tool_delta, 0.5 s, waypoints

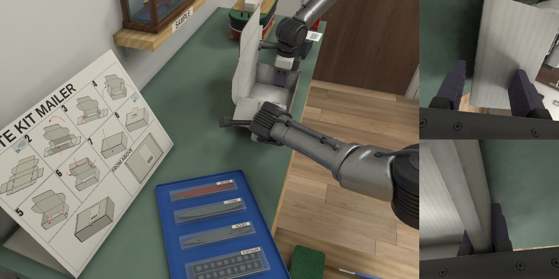R 242 623 1008, -5 100 2, 32 0 95, 9. L 142 575 714, 6 63 77, 21 -77 61, 56. Base. Camera 1451, 0 66 75, 100 0 0

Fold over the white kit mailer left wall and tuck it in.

R499499503500500500499 L489545549536500508500 B500500500
